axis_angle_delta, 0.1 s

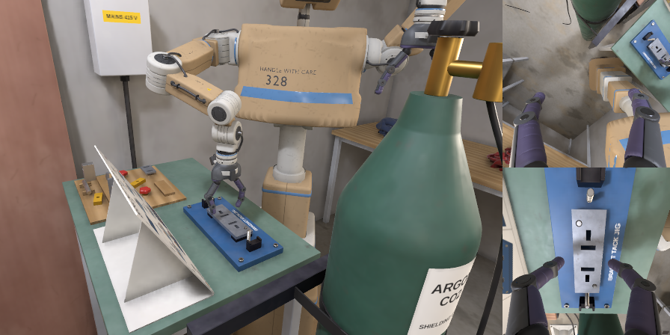R 324 -167 83, -1 -1 -100, -69 72 0, 68, tips 0 -43 146, 0 42 147. L 295 286 454, 0 0 -100, 0 -100 0, 126, tips 0 75 146, 0 -74 147. Base. Camera 1123 41 560, -91 -15 -39, -18 98 4

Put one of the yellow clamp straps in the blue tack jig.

right position: -2.0 -4.2 1.2; rotation: -0.01 0.01 -1.00 5.5; gripper: 6.0; thumb: 0.0 0.6 0.0; index: 0.0 -0.6 0.0
left position: 0.0 0.0 0.0; rotation: 0.82 -0.58 -0.03 0.1
